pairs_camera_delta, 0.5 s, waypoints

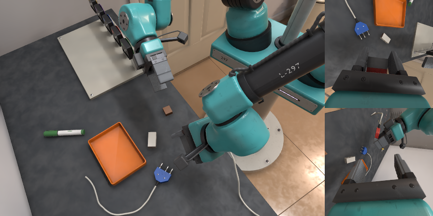R -1 -69 646, 38 92 -10, 19 -18 -96, 72. L 54 97 630, -55 28 79, -36 -93 8, 50. Camera 720, -7 -51 -86

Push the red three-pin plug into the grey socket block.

R: position x=+0 y=+0 z=+0 rotation rx=-0.1 ry=+0.0 rz=+0.0 | L: position x=-4 y=-17 z=+65 rotation rx=-21.7 ry=-2.5 rz=+11.4 grip=-10
